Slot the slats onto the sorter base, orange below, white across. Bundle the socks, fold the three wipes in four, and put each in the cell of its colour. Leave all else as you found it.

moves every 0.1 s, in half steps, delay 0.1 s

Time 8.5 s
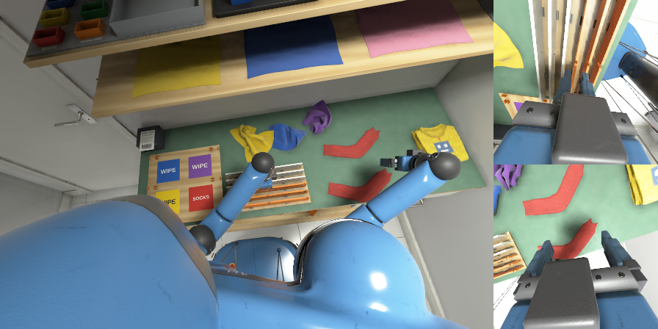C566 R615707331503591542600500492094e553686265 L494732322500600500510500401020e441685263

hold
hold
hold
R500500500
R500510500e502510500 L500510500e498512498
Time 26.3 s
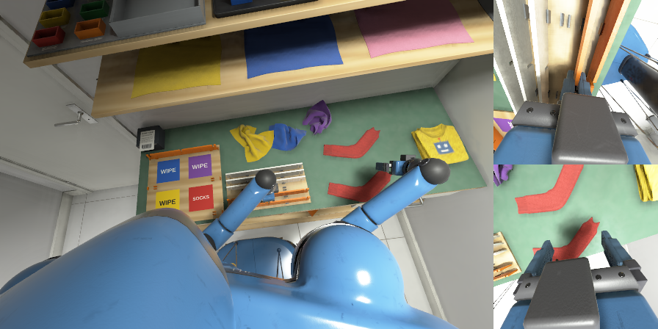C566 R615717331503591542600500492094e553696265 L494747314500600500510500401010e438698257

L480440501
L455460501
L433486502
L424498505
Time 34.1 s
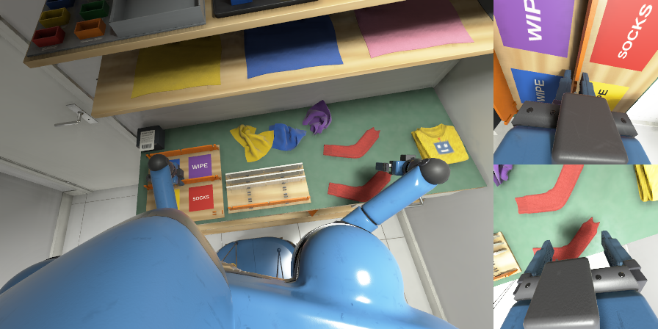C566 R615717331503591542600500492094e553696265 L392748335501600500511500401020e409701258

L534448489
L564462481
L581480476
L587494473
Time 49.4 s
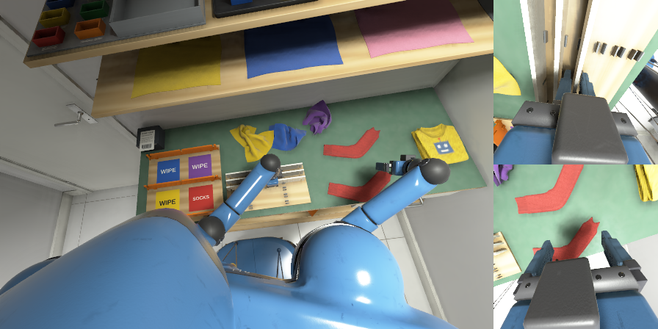C566 R615717331503591542600500492094e553696265 L499754330500600500510500401011e446690270

hold
hold
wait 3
L500488500
L500474500
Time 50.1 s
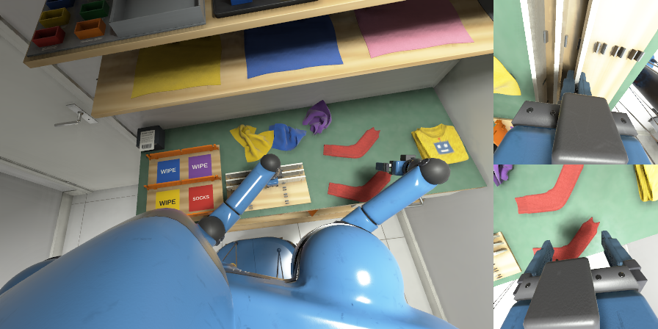C566 R615717331503591542600500492094e553696265 L499754330500600500510500401010e446690270

L500460500
L498448498
L494436499
L488434502
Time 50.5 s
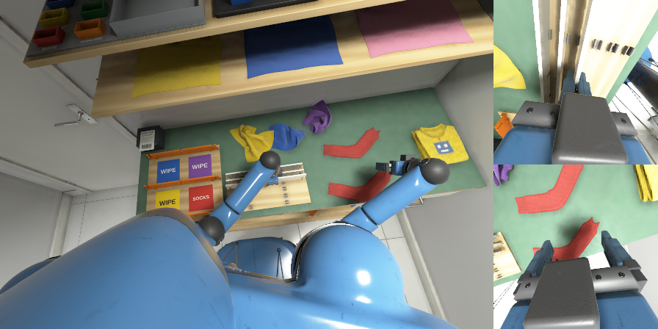C566 R615717331503591542600500492094e553696265 L499742330500600500510500401010e446690270

L465454505500494500500
L440476507500486500500
L426492509498482500500
L426498511498484502500
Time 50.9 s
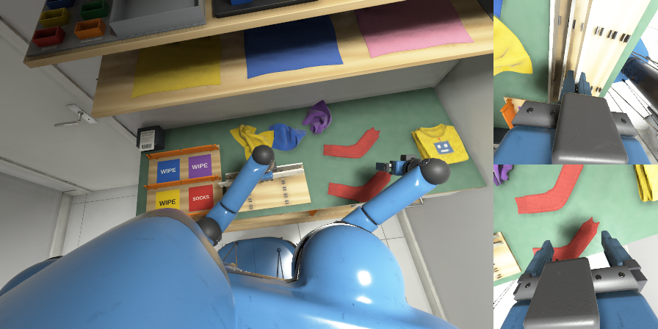C566 R616717331503591542600500492094e553696265 L490735332501600501517500402010e440693269

L426500509500484502500
L426498509500484500500
L428498509500484500500
L426500509500484502500
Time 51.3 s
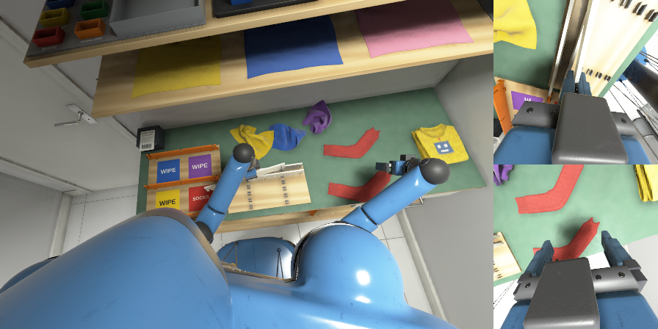C566 R615717331503591542600500492094e553696265 L473735334501600500529500404010e433696266

L426500511500484502500
L426500511500484500500
L426498509500482500500
L426498505500478502500
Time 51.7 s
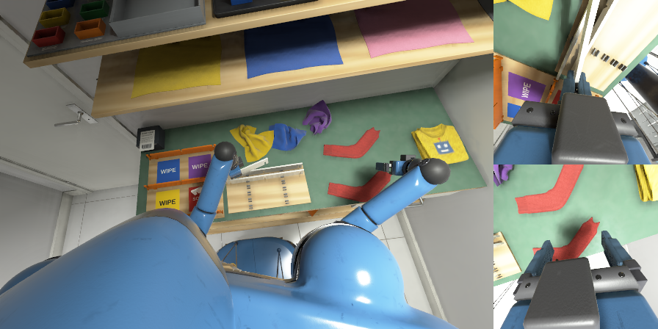C566 R615717331503591542600500492094e553696265 L454735336501600500543499410010e426698264

L427498503500476502500
L425500501500474502500
L425500501500472500500
L425500501502472500500
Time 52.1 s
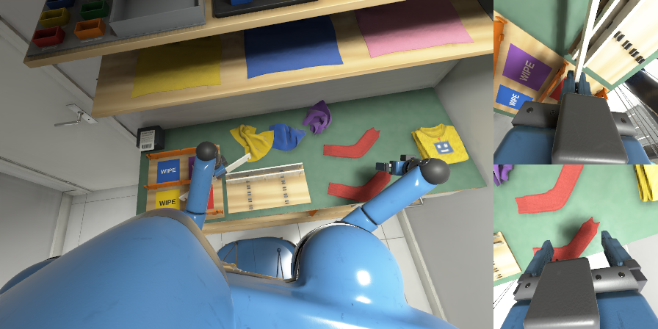C566 R615717331503591542600500492094e553696265 L440735337501600500558499419010e421699262

L425500501500474502500
L427500501500474502500
L427498501500474500500
L425498501500472500500
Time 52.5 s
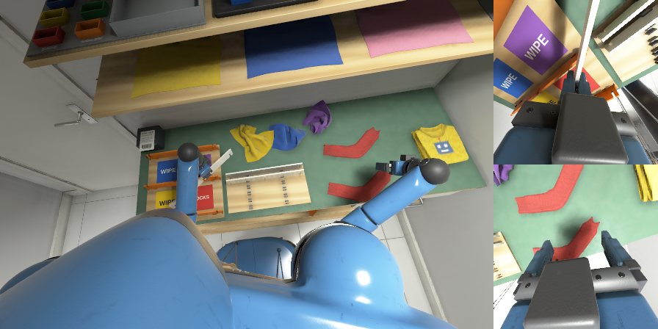C566 R615717331503591542600500492094e553696265 L423735337501600500574500432010e416700261

L425500501500472502500
L425500501500474502500
L425498501500474500500
L427498501500472500500
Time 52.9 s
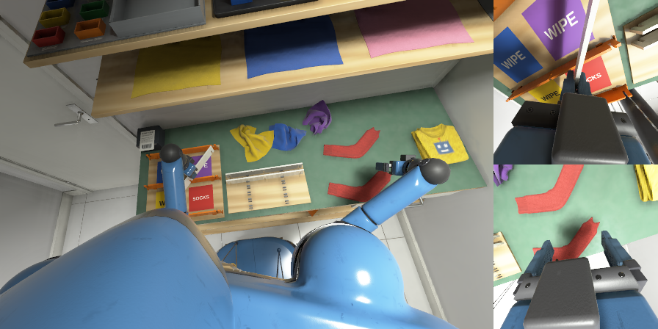C566 R615717331503591542600500492094e553696265 L406735337501600500586500449010e412700261

L427500503500472502500
L425500503500472502500
L425500501500472500500
L425500501500474500500
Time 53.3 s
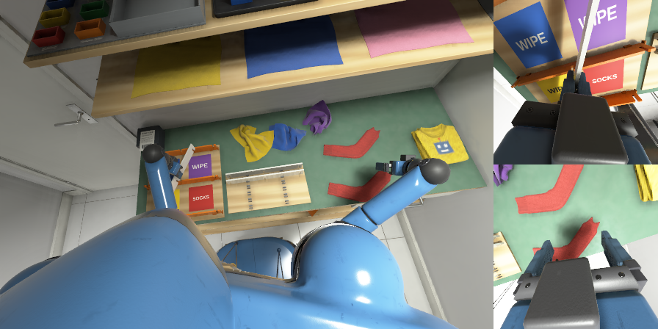C566 R615717331503591542600500492094e553696265 L390735338501600500595499469010e407699263

L425498501500474502500
L425498499500472502500
L427498501500472500500
L427498501500474500500
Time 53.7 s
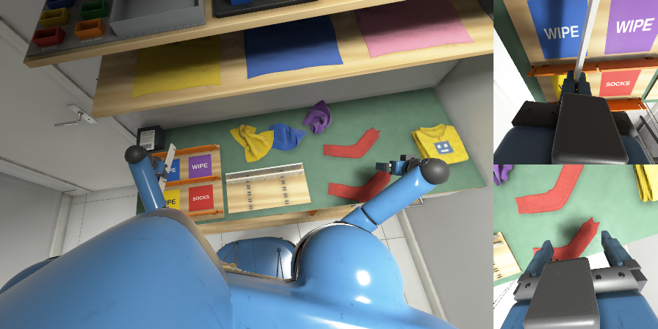C566 R615717331503591542600500492094e553696265 L371735338501600500600499492010e401697266

L425500501500474502500
L427504501500474502500
L438512499500484500500
L450520496500494500500
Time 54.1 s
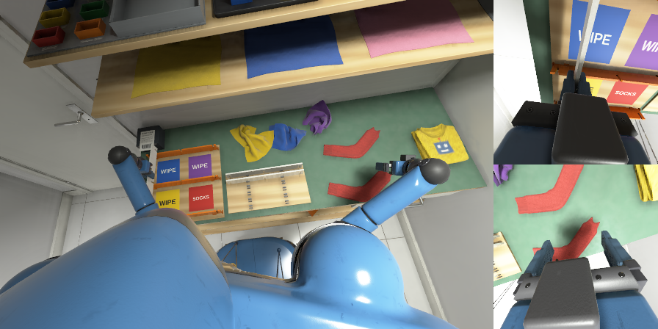C566 R615717331503591542600500492094e553696265 L356737338501600500600499509010e394694270

L462518496
L474512496
L488506498
hold
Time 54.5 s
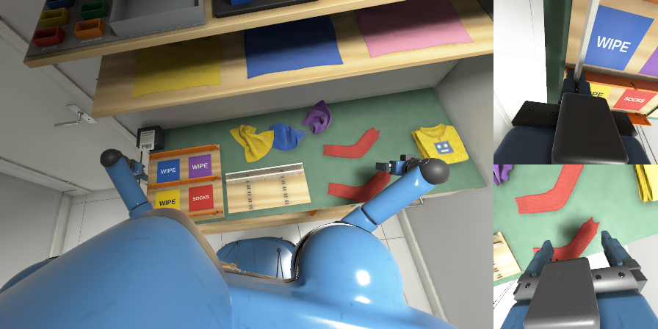C566 R615717331503591542600500492094e553696265 L350740337500600500599500510010e391693270

hold
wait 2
L500500500
L500502500
L500504500
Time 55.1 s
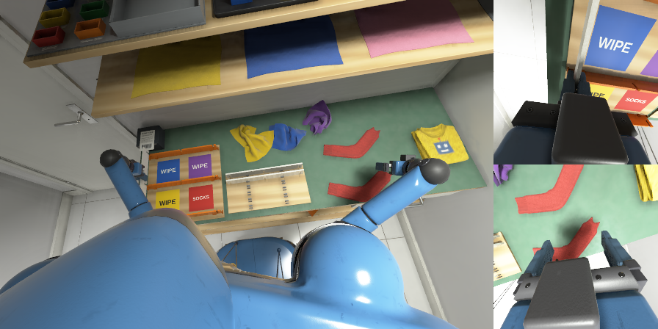C566 R615717331503591542600500492094e553696265 L350740337500600500599500510010e391693270

L500508500
L500510498
L500510498
L500508500
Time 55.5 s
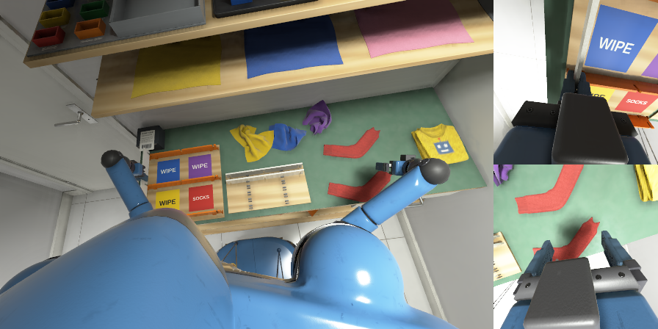C566 R615717331503591542600500492094e553696265 L350742337500600500599500510010e392693270

L500510500
L500510500
L500510500
L500510500
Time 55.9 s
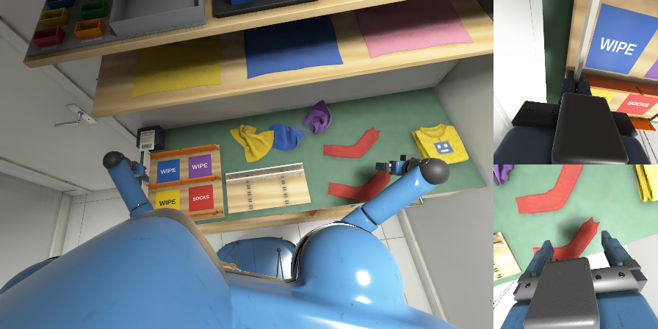C566 R615717331503591542600500492094e553696265 L350744337500600500599500510010e392693270

L500510500
L500510500
L500510498
L500510498
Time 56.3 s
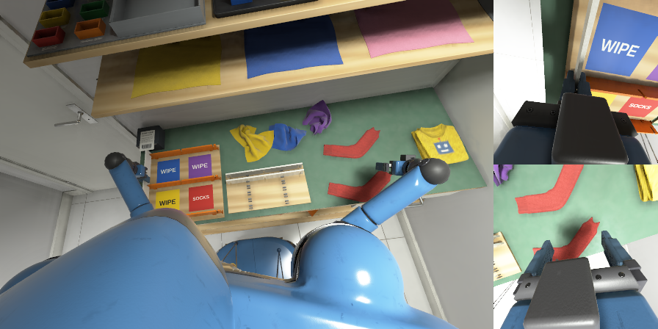C566 R615717331503591542600500492094e553696265 L350747337500600500599500510010e392694270

L500510500
L500510500
L500510500
L500510500
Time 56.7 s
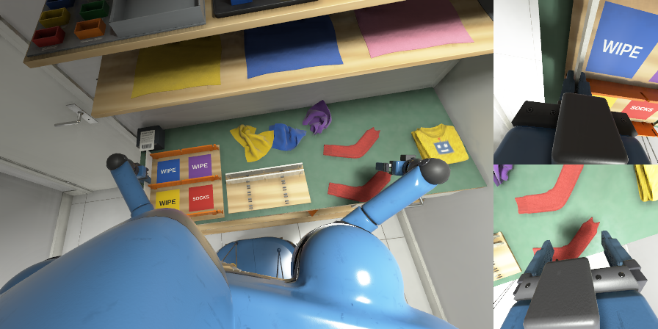C566 R615717331503591542600500492094e553696265 L350749337500600500599500510010e392694270

L500510500
L500510500
L500510500
L500510500
